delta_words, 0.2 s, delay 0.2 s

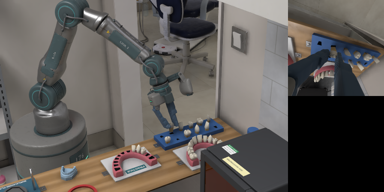R 79 902 1505, 29 94 -18, 86 -16 49, 20. Camera 958, -2 46 89, 100 4 0

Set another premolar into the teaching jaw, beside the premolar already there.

R left 10 up 53 near 16 ccw 2 tipright 1 close 20
